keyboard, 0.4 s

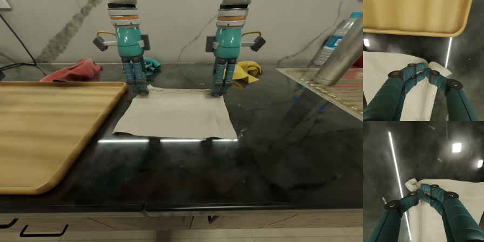R 105 172 326, 1 100 -1, 0 -1 -100, 0, tips 0 -7 145, 12 3 146, -12 2 146. L -117 171 335, 1 100 -1, 0 1 100, 0, tips 0 8 146, 12 -4 147, -12 -3 147. Base. Head 0 42. Camera 1049, 0 67 74, 100 0 0

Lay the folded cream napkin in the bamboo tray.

R> r50 s8 i1 L> a1 r50 s11
